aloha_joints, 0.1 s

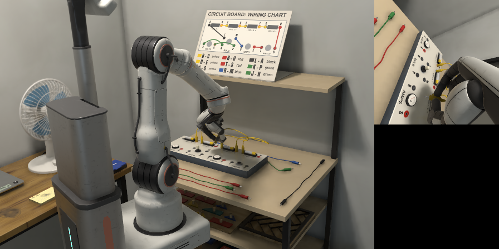R joints -18 -2 129 -110 -34 61, 527 240 864, 45 -3 -89, 7 100 0, 0, tips 24 52 154, 27 78 157, 10 64 89, -15 61 80, -32 60 72. Torso joints 380. Camera -537 -967 1519, 56 75 -34, 79 -61 -5
[-0.306, -0.033, 2.254, -1.913, -0.586, 1.065, 0.00, 0.024, 0.052, 0.154, 0.027, 0.078, 0.157, 0.010, 0.064, 0.089, -0.015, 0.061, 0.080, -0.032, 0.060, 0.072, 0.380]

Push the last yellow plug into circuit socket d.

[-0.446, -0.009, 2.258, -1.841, -0.260, 0.992, 0.00, 0.025, 0.060, 0.151, 0.028, 0.070, 0.153, 0.010, 0.064, 0.089, -0.014, 0.061, 0.080, -0.031, 0.059, 0.073, 0.380]
